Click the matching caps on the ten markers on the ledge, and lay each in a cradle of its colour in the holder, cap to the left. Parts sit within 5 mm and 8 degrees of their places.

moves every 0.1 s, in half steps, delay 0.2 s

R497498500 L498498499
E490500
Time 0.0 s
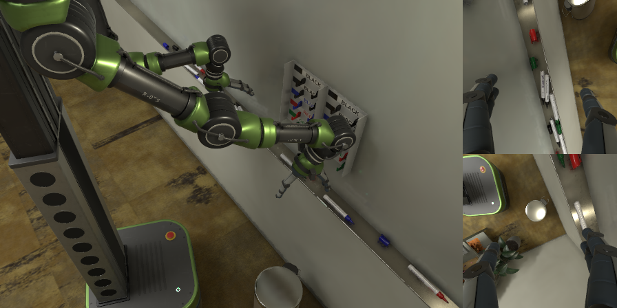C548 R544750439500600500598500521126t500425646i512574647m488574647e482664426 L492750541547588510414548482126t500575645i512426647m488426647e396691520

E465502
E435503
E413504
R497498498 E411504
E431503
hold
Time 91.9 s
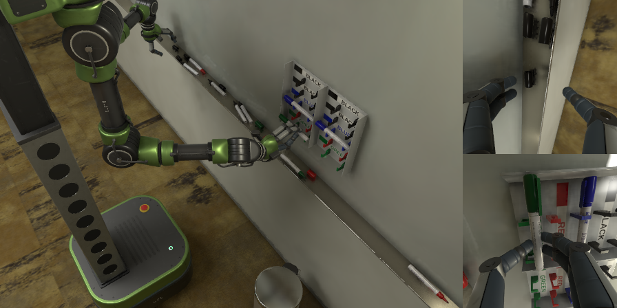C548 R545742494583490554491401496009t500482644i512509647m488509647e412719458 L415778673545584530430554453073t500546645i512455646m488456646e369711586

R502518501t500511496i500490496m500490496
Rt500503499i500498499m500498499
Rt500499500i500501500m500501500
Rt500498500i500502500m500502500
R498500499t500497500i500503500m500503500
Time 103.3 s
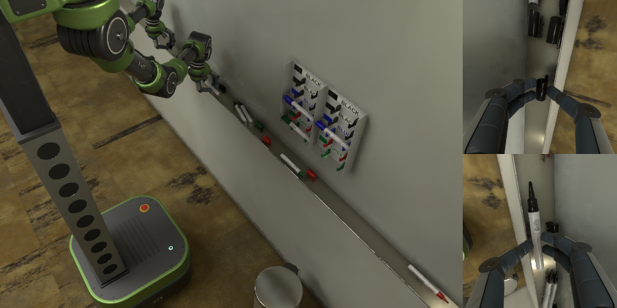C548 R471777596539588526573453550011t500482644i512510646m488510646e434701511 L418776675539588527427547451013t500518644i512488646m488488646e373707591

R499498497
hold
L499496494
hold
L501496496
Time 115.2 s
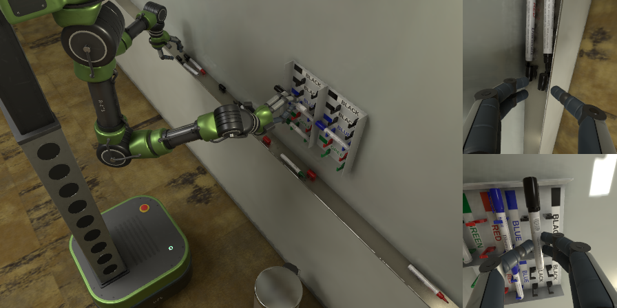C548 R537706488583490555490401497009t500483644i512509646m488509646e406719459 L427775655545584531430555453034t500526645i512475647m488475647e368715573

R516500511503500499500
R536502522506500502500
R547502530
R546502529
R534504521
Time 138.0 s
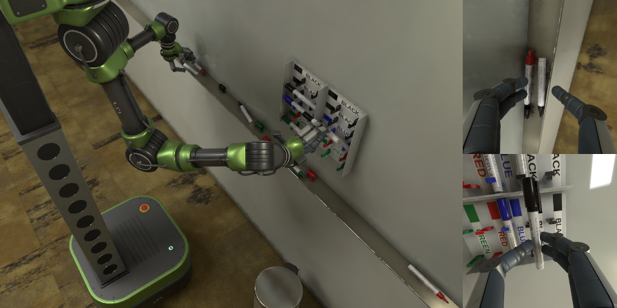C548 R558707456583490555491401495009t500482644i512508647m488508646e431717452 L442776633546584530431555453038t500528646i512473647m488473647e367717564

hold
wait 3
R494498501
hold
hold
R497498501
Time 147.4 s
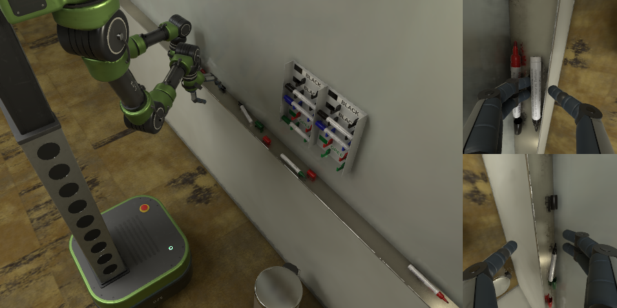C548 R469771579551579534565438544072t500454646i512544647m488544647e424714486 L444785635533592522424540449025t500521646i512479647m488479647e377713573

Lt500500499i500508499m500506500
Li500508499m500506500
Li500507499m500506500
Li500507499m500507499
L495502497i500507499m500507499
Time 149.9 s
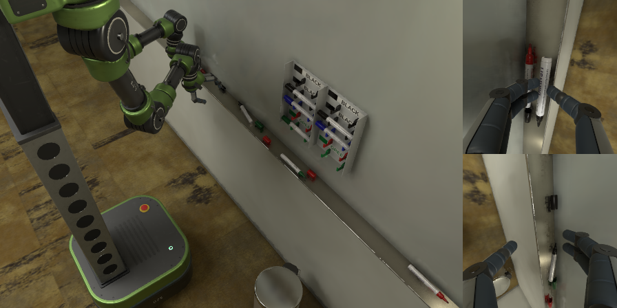C548 R469772582551580534566439544072t500454646i512544647m488544647e425714487 L444777635539588527427547451010t500519645i512492646m488492647e374715569

R492534579492498512500
R499520543
hold
R500500500501500503500
hold
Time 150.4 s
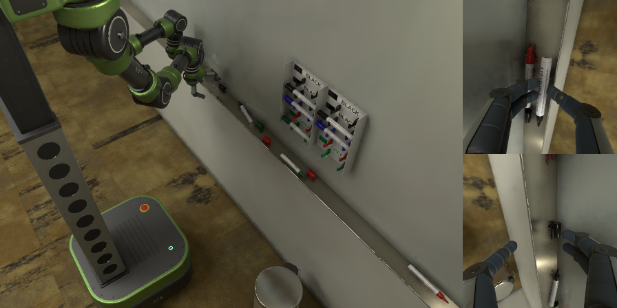C548 R468778595546584530569445547072t500454646i512544647m488544647e429705505 L444777636539588526427547450010t500519645i512492646m488492647e373715569

hold
hold
R514518512499500502500
R527536521498500503500
R528538522
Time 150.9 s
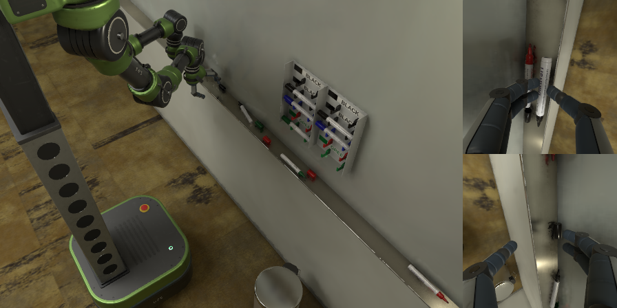C548 R469780596545584530570446547072t500454646i512544647m488544647e430705506 L444777636539588526427547450010t500519645i512492646m488492647e374715569

R518530512
R508520503
R502514497
R501508491
R500508486
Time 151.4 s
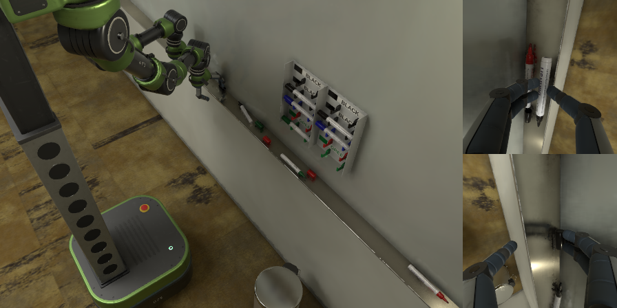C548 R472785598544585530570447548073t500454646i512544647m488544647e433699513 L444777636539588526427547451010t500519645i512492646m488492647e373715569

R501506481
R500506476
R497506473
R493506471i500497500m500497500
R492506473i500495500m500496500
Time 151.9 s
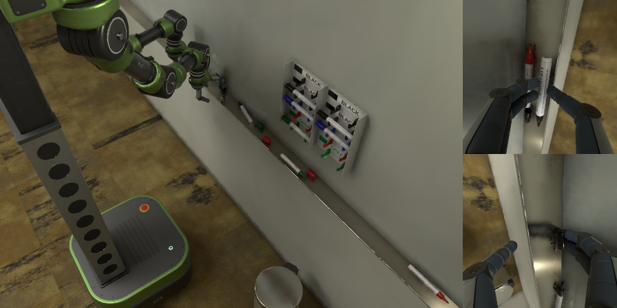C548 R472785596544584530570446547076t500454646i512548647m488547646e433702509 L444777636539588526427547450010t500519645i512492646m488492647e374715569

R492504473m500495500
R492496480i500494500
R495488487i500494500m500494501
R496482495i500494500
R498480499i500495500
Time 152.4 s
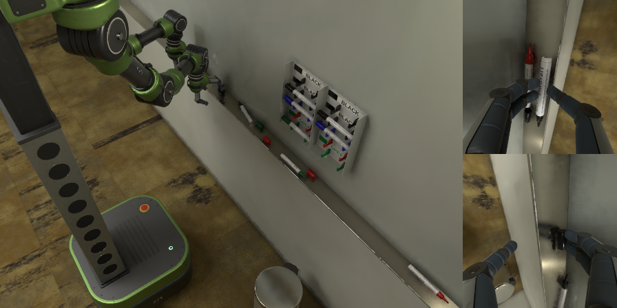C548 R471785592544584530570446547073t500454646i512545646m488545646e431705505 L444777636539588526427547451010t500519645i512492646m488492647e374715569

R499482502i500499500m500499500
R499486502i500502500m500502500
Ri500503500
hold
hold
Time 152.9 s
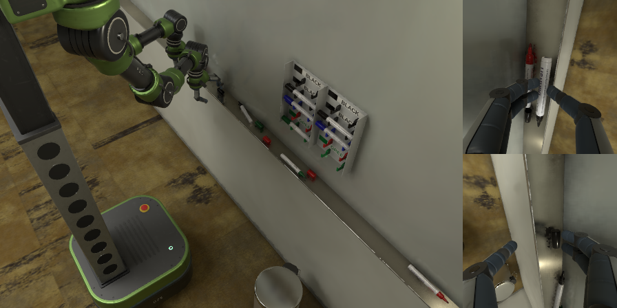C548 R470782593544585529570447548071t500454646i512543646m488543647e431705505 L444777636539588526427547451010t500519645i512492646m488492647e373715569

hold
R516502501
R528506505
R530514506
R521522505
R509528501
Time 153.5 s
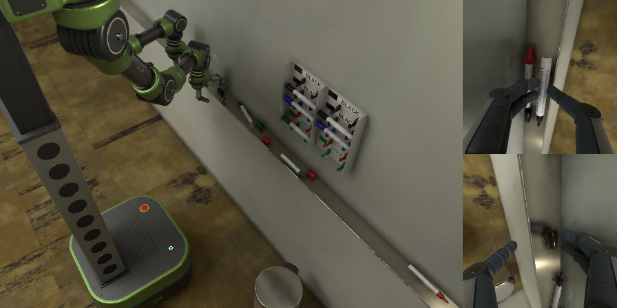C548 R474783593544585529570447548072t500454646i512544646m488544647e433703507 L444777636539588526427547451010t500519645i512492646m488492647e373715569

R503526499t500504500i500496500m500496500
R499514497501500503500t500505500i500495500
R498502496499500504500i500495500m500495500
R498492496498500506500t500505500i500495500m500495500
R496490495497500505500t500505500i500495500m500495500
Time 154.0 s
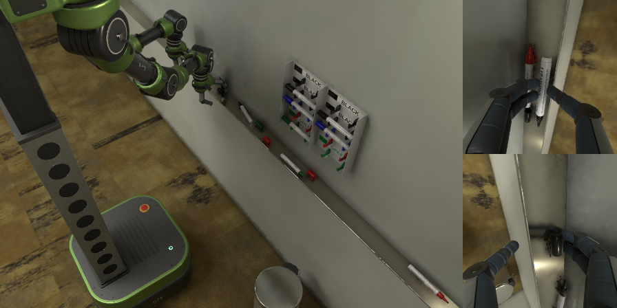C548 R475788594543585529571448548064t500459646i512540646m488540647e434701510 L444777636539588526427547450010t500519645i512492646m488492647e373715569

R496490495497500505500t500505500i500495500m500495500
R496490495497500505500t500505500i500495500m500495500
R496492495495500507500t500505500i500495500m500494500
R496492495495500507500t500505500i500495500m500494500
R496492495495500507500t500505500i500495500m500494500
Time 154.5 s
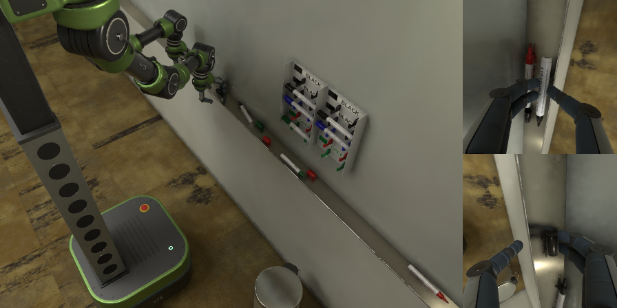C548 R474786593539588527573453549049t500466646i512532646m488532647e435701510 L444777636539588526427547450010t500519645i512492646m488492647e373715569

R496492495497500505500t500505500i500495500m500494499
R496490495497500505500t500505500i500495500m500494499
R496492495497500505500t500505500i500495500m500494500
R496494495497500505500t500505500i500495500m500495500
R496496495497500505500t500505500i500495500m500495500
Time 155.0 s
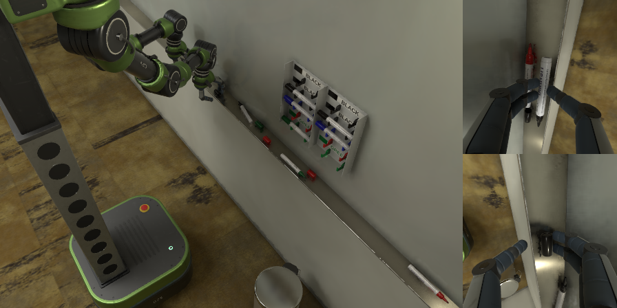C548 R473785593536590525575457550035t500473646i512526646m488525646e436700511 L444777636539588526427547451010t500519645i512492646m488492647e373715569

R498494496497500505500t500505500i500495500m500495500
R499494497497500505500t500505500i500495500m500495500
Rt500505500i500495500m500495500
R499496497t500500499i500495500m500495500
Rt500500499i500495500m500495500
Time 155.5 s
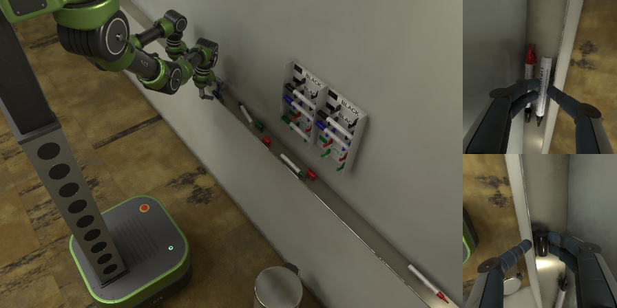C548 R473784593533592522576460552023t500479646i512519646m488518647e437698513 L444777636539588526427547450010t500519645i512492646m488492647e373715569

R498496496i500498500m500500499
R496496495t500506499i500499499m500498499
R496492495t500510498i500497499m500496498
R496488495t500511497i500494498m500492498
R498484496i500493497m500492497
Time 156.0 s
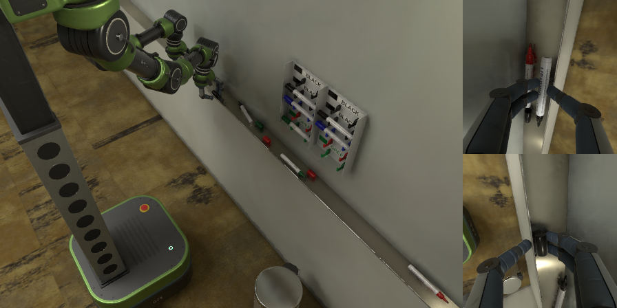C548 R473784592533592522576461552021t500479645i512518647m488517647e437698513 L444777636539588526427547450010t500519645i512492646m488492647e373715569

R498484496m500492497
R499486497i500494498
R503484499
R505480503502500497500t500507498i500497500m500496499
R505476503506500492500
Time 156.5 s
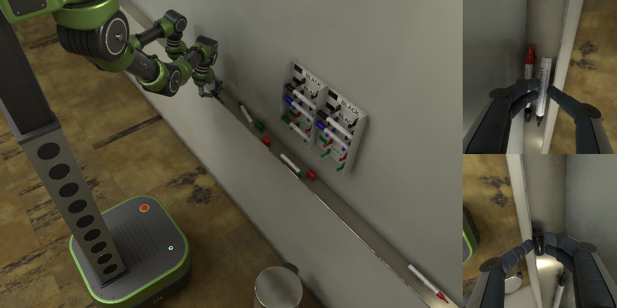C548 R473781592532592522576461552014t500483645i512514645m488513645e436699511 L444777636539588526427547450010t500519645i512492646m488492647e373715569

R503474499509500487500
R501478498509500487500
Ri500495498m500495498
hold
R499498497
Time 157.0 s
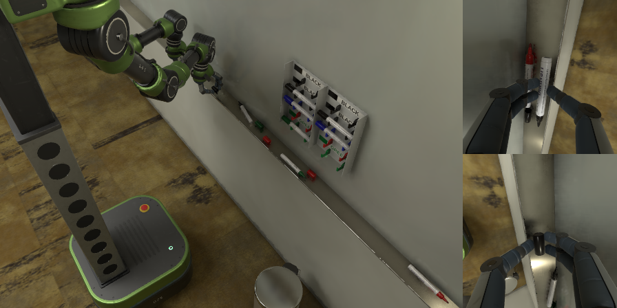C548 R473777593539588526573453550013t500483645i512514646m488514646e434703508 L444777636539588526427547451010t500519645i512492646m488492647e373715569

hold
hold
R500474486516508494500 L508482474515518493500
R502450472532516488500 L520468450528538488500
R504432459551524486500 L528462424542556481500
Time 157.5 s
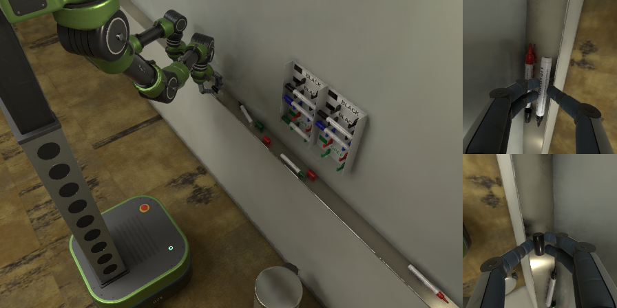C548 R474775593541587529573450546013t500483645i512514646m488514646e433704506 L445776634541587528426550456010t500519645i512492646m488492647e373715569

R504428452561526486500 L534462412551564479500
R507432451567524491500 L540470406558568477500
R510436454571522496500 L546476405562568477500
R513440456572518501500 L550480406565568477500
R517442458573516507500 L553484405566566475500
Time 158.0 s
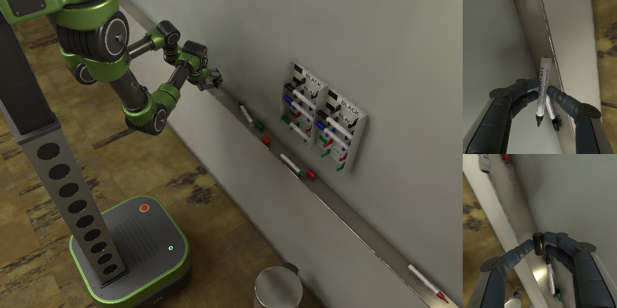C548 R475761584553565554574433507013t500483645i512514646m488514646e424716479 L454769616568567532427567514010t500519645i512492646m488492646e357719552

R520446460574510512500 L556486405569564474500
R522448462574506517500 L559486404571560471500
R525452464572504523500 L563490405574556471500
R527454465569500526500 L565492406574554471500
R529460469566496531500 L567496410571548471500
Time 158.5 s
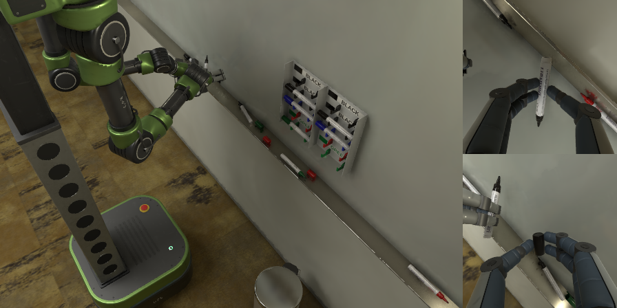C548 R479750577553539576579445473013t500483645i512514646m488514646e415719459 L465766599588540524455558568010t500519645i512492646m488492646e343718547

R529464472562494530500 L566500415568544472500
R531468476558492533500 L565504421563538473500
R529472479552490534500 L564508425561534472500
R529480483546488532500 L558516433554528474500
R526492491540488527500 L553524444546524476500
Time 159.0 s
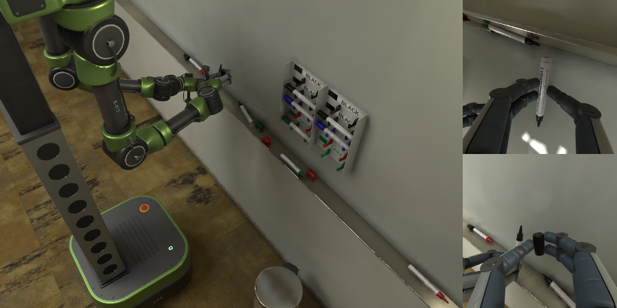C548 R485743572543514589589480460013t500483645i512514646m488514646e414719457 L479766581599513508489522597010t500519645i512492646m488492646e348719549

R520506499528490519500 L538532458531516483500
R514520507516494511500 L524542475518510488500
R508522510 L511538488509506494500
hold
hold
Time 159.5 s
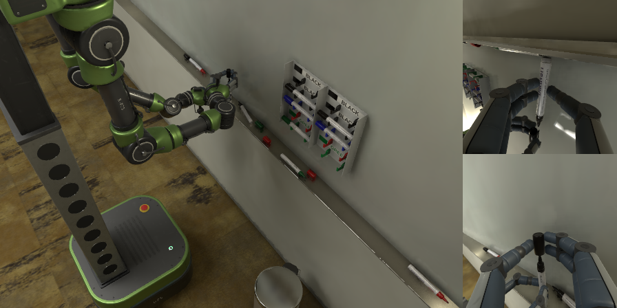C548 R489744572536501593593500464013t500483645i512514646m488514646e420719462 L487773573600500498502501600010t500519645i512492646m488492646e364718551

hold
hold
hold
hold
hold
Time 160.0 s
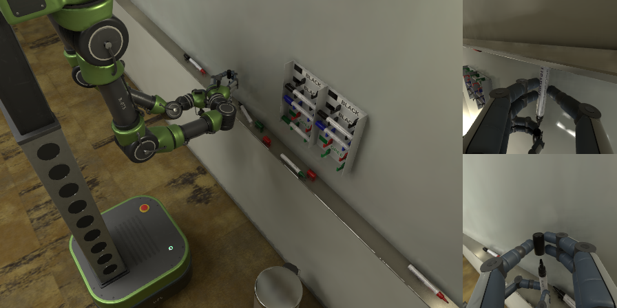C548 R489745572536501593593500464013t500483645i512514646m488514646e420719463 L487774573600500498502500600010t500519645i512492646m488492646e366718551

R497500501
hold
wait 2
R498510499502500501500 L496500499499500504500
R498520499 L493502500502498508500
R497530498
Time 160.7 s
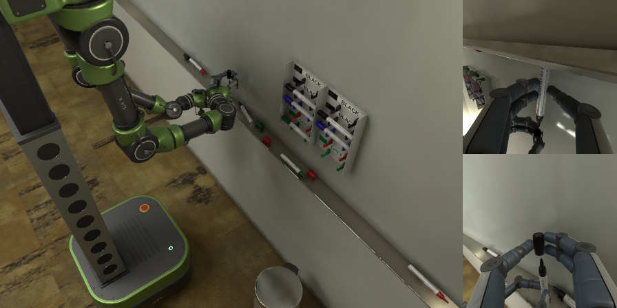C548 R489746573536501593593500464013t500483645i512514646m488514646e421719463 L487774573600501498502500600010t500519645i512492646m488492646e365718551

R498532499 L496502499501500506500
R498534499
R500532500 L497502501499500502500
R498528499499500502500
R498520499
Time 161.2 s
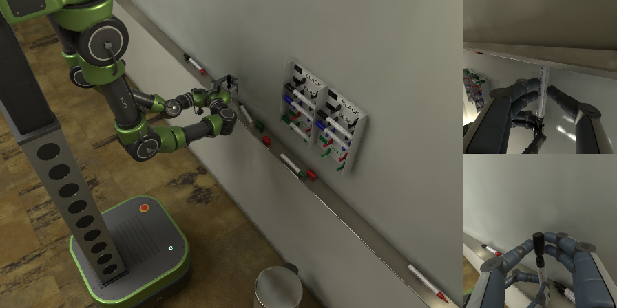C548 R489752572536501593593500464013t500483645i512514646m488514646e423718464 L487774573600504498502499600010t500519645i512492646m488492646e363718551

R498512499
hold
hold
hold
Rt500505498m500497499 Lt500491497i500507498m500508497
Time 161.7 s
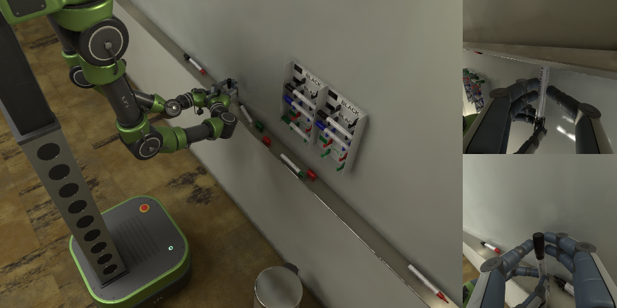C548 R489755572536501593593501464013t500483645i512514646m488513646e424718465 L487774573600504498502500600010t500518645i512491646m488491646e363718551

Rt500502500i500499500m500499500 Lt500485494i500512495m500513494
Rt500499500i500501500m500501500 Lt500483493i500513494m500515493
Rt500498500i500502500m500502500 Lt500483493i500514494
Rt500497500i500504500m500503500
Ri500503500m500503500
Ri500503500m500503500
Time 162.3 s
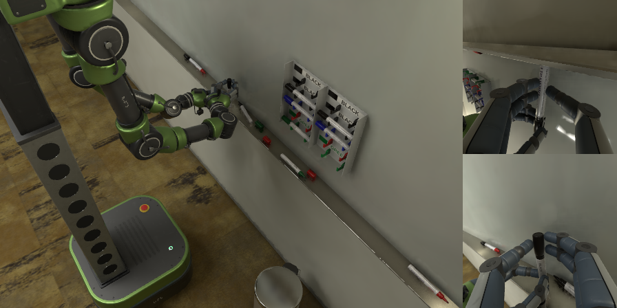C548 R489755572536501593593501464019t500480645i512517646m488516646e424718465 L487774573600504498502500600009t500518644i512492646m488492646e363718551

Rt500499500i500503500m500503500
Rt500499500m500503500
R497496501t500499500i500502501m500503501
R497488501
R498474499
R498458499
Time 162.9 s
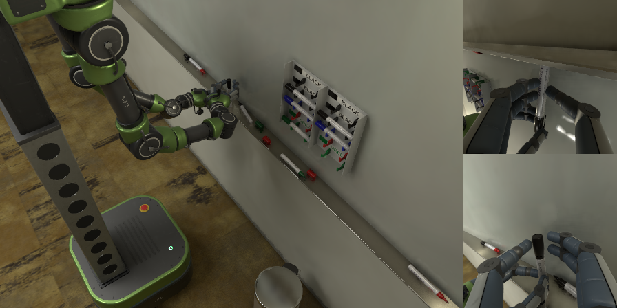C548 R489755572536501593593501464024t500479645i512520646m488520646e423718465 L487774573600504498502500600009t500518644i512492646m488492646e363718551

R498450499
R494452501
R477466509501500498500
R461482514
R461496514
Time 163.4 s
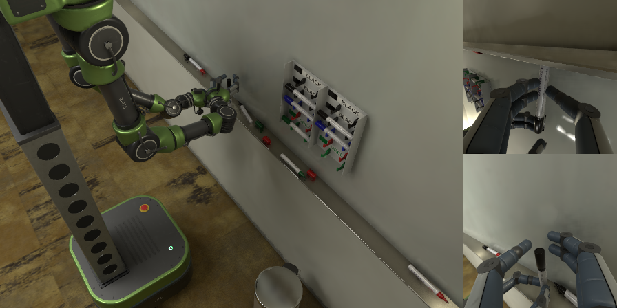C548 R488747573536502593593501464025t500478645i512521647m488521647e420719463 L487774573600504498502500600009t500518644i512492646m488492646e363718551

R475506507503500499500
R491512503
R497520501
R500520500
R498524499
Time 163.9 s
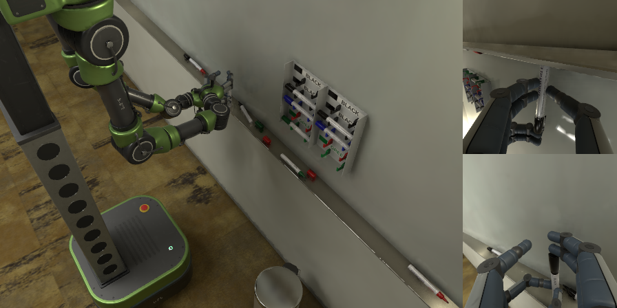C548 R483747575536500593593501464025t500478645i512521647m488521647e419719462 L487774573600504498502500600009t500518644i512492646m488492646e363718551

R497528498
R497532498
R497532498
hold
hold
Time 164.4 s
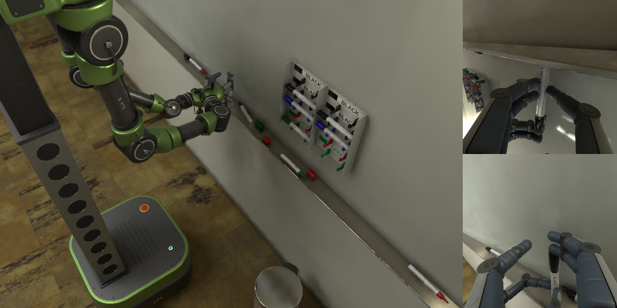C548 R484748575536498593593498464025t500478645i512521647m488521647e420719463 L486774573600504498502500600008t500518645i512492646m488492646e364718551

hold
R497520498 Lt500485494i500512494m500512495
R497510498 Lt500486495i500511495m500511496
R497508498 Lt500487495i500510495m500510496
Lt500490497i500508497m500508497
L498500499t500497499i500503499m500503499
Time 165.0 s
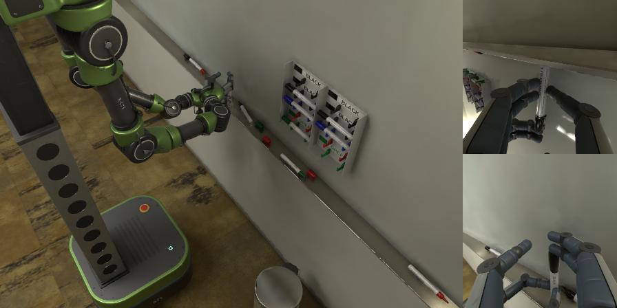C548 R483748575536499593593498464025t500478645i512521647m488521647e420719462 L486774573600504498502500600008t500518645i512493646m488493646e363718551

Lt500501500i500499500m500499500
L501498498t500502500i500498500m500498500
L504498501t500503500i500497500m500497500
Rm500499499 L507498500t500504500i500496500m500496500
L509498501i500496500
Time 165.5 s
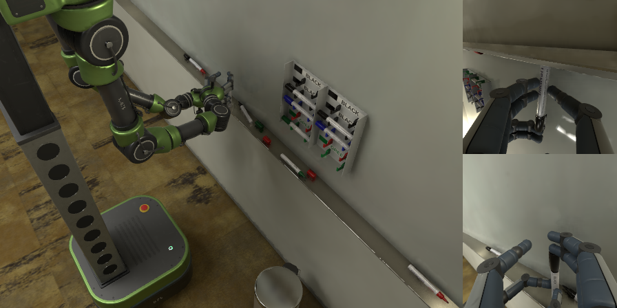C548 R484747575536499593593499464025t500478645i512521647m488521647e419719462 L486774573600504498502500600013t500521645i512491647m488491647e363718551

Li500495500m500495500
L503498499t500499500i500493500m500493500
Lt500497500i500494500m500493500
Li500505500m500505500
Rm500500501 Lt500496501i500505500m500505500
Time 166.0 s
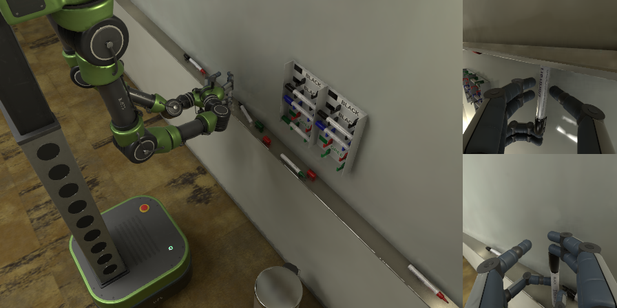C548 R484747575536499593593499464025t500478645i512521647m488521646e420719462 L488774573600504498502500600023t500523645i512483647m488483647e364718551

Lt500496501i500505500
Lt500501500i500505500m500506500
Li500505500
Li500505500m500506500
Li500506500m500506500
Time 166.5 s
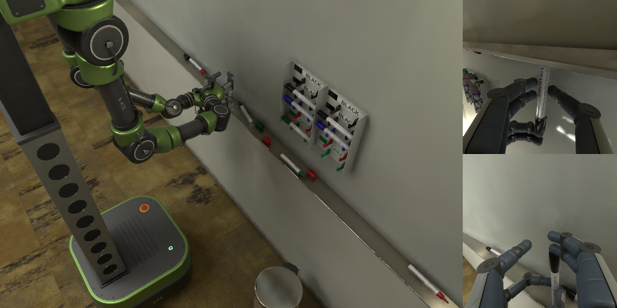C548 R484747575536499593593499464025t500478645i512521647m488521647e420719462 L488774573600504498502500600014t500522646i512491647m488491647e364718551

Lt500496499i500502499m500503499
Lt500491497i500505497m500506497
Lt500486495i500508495m500509495
Rm500499499 Li500509495m500509495
Li500509496m500509495
hold
Rm500501500
hold
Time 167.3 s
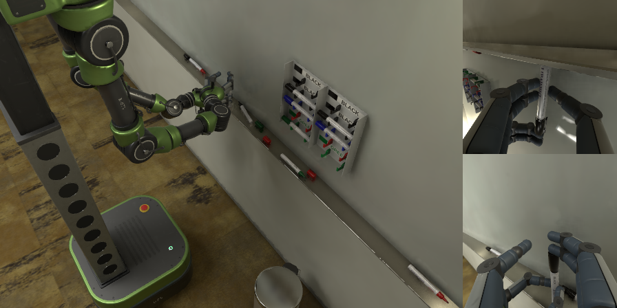C548 R484747575536499593593500464025t500478645i512521647m488520646e420719462 L488774573600504498502500600010t500520644i512493646m488493646e364718551

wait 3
R492502470496500502500t500491500i500509500m500510501
R489492442492500502500t500483500i500517500m500521500
R496488410488504496500t500478500i500523500m500531499 L497496501
R511486393482506490500m500529498 L497490501t500490497i500510496m500512495
R533488382474508482500m500511499 L498476496496498499500
R553490374467510477500t500496500m500498500 L497460493491496499500
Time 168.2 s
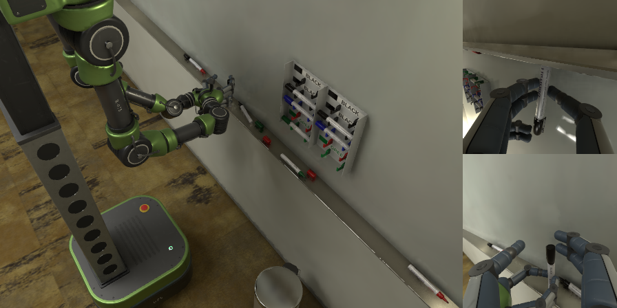C548 R483747566537503593593497463063t500461646i512538647m488543647e412719456 L488774573600504498502500600010t500519644i512492646m488492646e364718551

R566494368459510474500m500493501 L496444488484492499500
R575494367458512473500 L497428483476490496500
R580496366456510472500 L496416478466486493500
R583498365456508472500 L497410473460484492500
R585500367455506474500 L496408471452482491500
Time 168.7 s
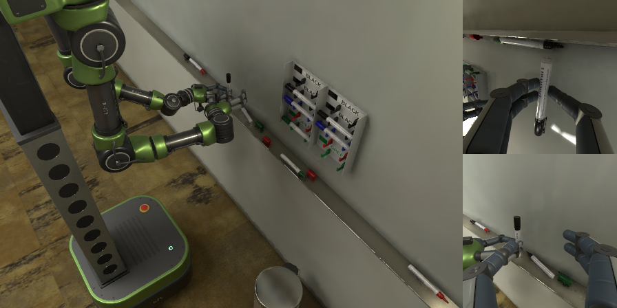C548 R495745539545519587588472461073t500454646i512545647m488545646e404718455 L488764571600503503497510599010t500519645i512492646m488493646e356719550

R586502368457506475500 L497408469451482490500
R588502369457504475500 L500406468449482489500
R588504369457502478500 L500408468449482486500
R590502370456500479500 L502408470448482484500
R591504371455500481500 L503408471449482482500
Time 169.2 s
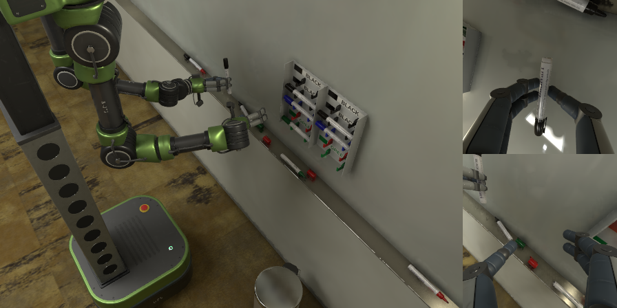C548 R512746511553536577579446471073t500454646i512545647m488545647e412719458 L487744566599500516486543589010t500519645i512492646m488493646e350719550

R593506372453498484500 L505408472448482481500
R592508374450496488500 L508408471449482479500
R594506375451494490500 L508408474447482478500
R594508375450492492500 L511408474448482476500
R595508376450490495500 L510410475448484474500
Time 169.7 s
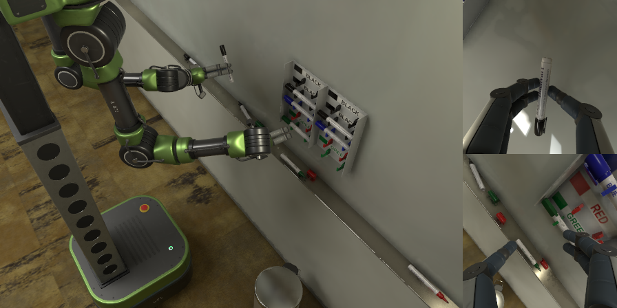C548 R531748484557553563572431493073t500454646i512545647m488545647e429718456 L488725560595496530483575565010t500519645i512492646m488493646e354719550

R595510376451490498500 L511410476449484472500t500488496m500510496
R596512379452488503500 L515414479450484470500
R597512380453486504500 L516416480453484470500
R596512386454484507500 L516426484457486470500
R590512394458484508500 L512436486464488475500
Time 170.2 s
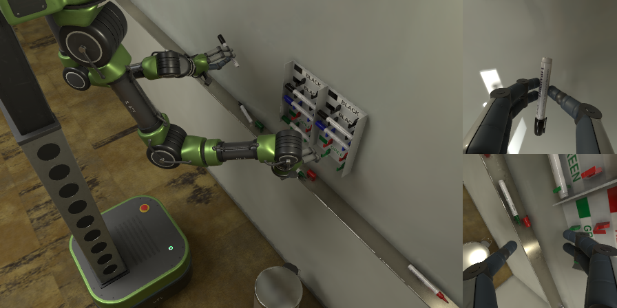C548 R551751457553571547570433522073t500454646i512545647m488545647e452711451 L491707555590492543493595530010t500519645i512492646m488493646e363718547

R577510410464486507500 L510450490473490479500
R560508427471488507500 L506462492480494484500
R536502455 L502478497488496489500
R518498478 L498488499
R505496493496500499500
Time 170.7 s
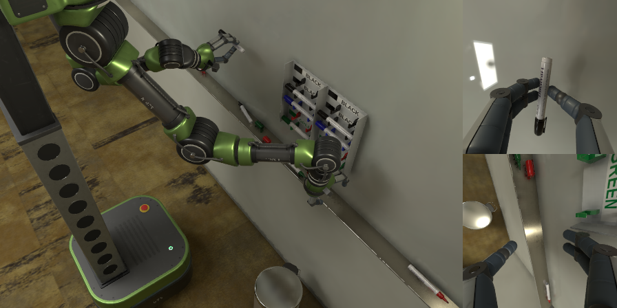C548 R568755436544584531570446546073t500454646i512545647m488545647e471699446 L494695552584490553508599507010t500519645i512492646m488493646e369717545

hold
hold
hold
hold
hold
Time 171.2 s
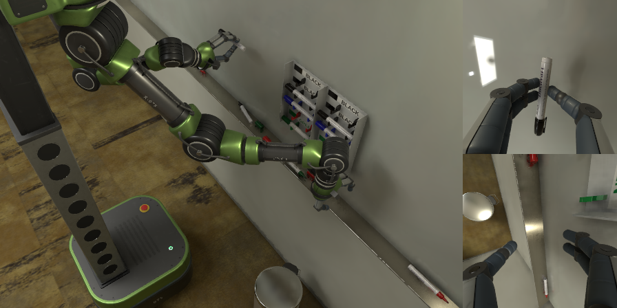C548 R569755435544585530570447547073t500454646i512545647m488545647e472698445 L494694552584489553509599506010t500519645i512492646m488493646e370717545

R496498502 L496498502
hold
hold
L496500502
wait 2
B500498500
B500492500
B500482500
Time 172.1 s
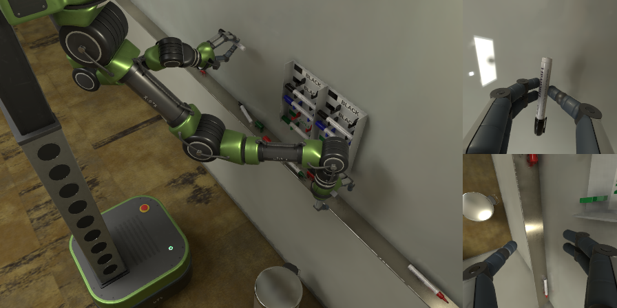C548 R569755435544585530570447547073t500454646i512545647m488545647e472699445 L494695553584489553509599506010t500519645i512492646m488493646e370717545

B500472500
B500463500
B500455500
B499449499
B499444499
